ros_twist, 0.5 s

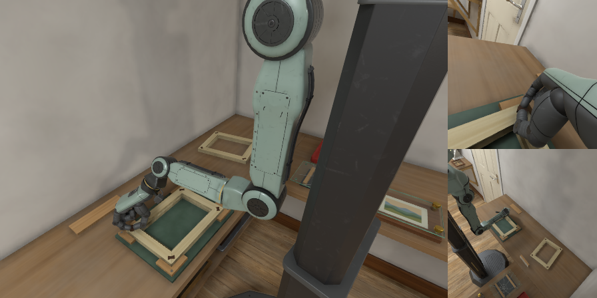R 442 224 30, -11 15 -98, 65 76 4, 0, tips 23 43 128, 25 67 131, 8 54 76, -13 52 67. Base. Camera -166 414 720, 57 -62 -54, -73 -68 1

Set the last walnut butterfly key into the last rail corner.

twist: {linear: {x: -0.001, y: 0.001, z: 0.000}, angular: {x: 0.02, y: -0.04, z: 0.00}}
gripper: {position: 0.000}
thumb: {thumb_x: 0.000, thumb_y: -0.004, thumb_z: 0.002}
index: {index_x: 0.000, index_y: 0.000, index_z: 0.000}
middle: {middle_x: 0.000, middle_y: 0.000, middle_z: 0.000}
ring: {ring_x: 0.000, ring_y: 0.000, ring_z: 0.000}
cmd_vel: {linear: {x: 0.000, y: 0.000}, angular: {z: 0.000}}
